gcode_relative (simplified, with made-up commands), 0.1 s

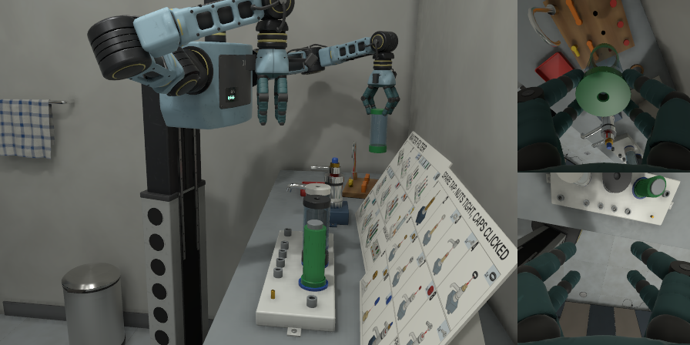R 352 -302 351, -1 0 -100, 45 -89 0, 56, tips 19 -36 131, 19 36 131, -19 36 131, -19 -36 131. L 459 379 298, 0 1 -100, 95 -32 0, 38, tips 20 26 130, 19 -28 131, -19 -28 131, -19 28 130. Base. Camera 712 -1164 464, -40 88 -24, 91 41 0

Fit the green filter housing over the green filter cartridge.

T1 G91 G1 X0.0 Y0.0 Z0.0 A0.0 B0.0 C0.0 S56.9
T2 G91 G1 X1.8 Y-21.2 Z4.5 A0.0 B0.1 C4.1 S23.1
